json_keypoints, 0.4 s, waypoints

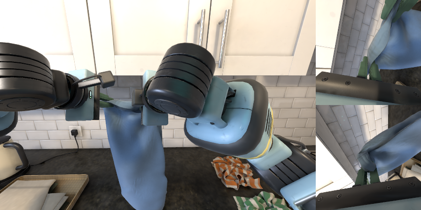R 479 43 1368, 86 34 -37, -39 -1 -92, 9. L 501 154 1370, 91 -18 -37, -39 -5 -92, 7. Base. Head 0 15. Camera 150 1 1456, 97 0 -26, 0 -100 0
{"right": {"points": [375.6, 1.5, 1411.9, 484.9, 42.6, 1381.0, 473.7, 42.4, 1354.5]}, "left": {"points": [392.1, 175.3, 1414.8, 496.2, 153.4, 1357.6, 506.5, 154.8, 1382.2]}, "base": [0.0, 0.0, 0.000], "head": [0.001, 0.262]}

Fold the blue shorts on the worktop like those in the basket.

{"right": {"points": [394.7, -28.4, 1372.7, 504.6, 19.4, 1358.7, 498.9, 19.1, 1334.5]}, "left": {"points": [390.3, 145.4, 1375.2, 504.0, 133.2, 1337.1, 509.5, 135.3, 1360.4]}}
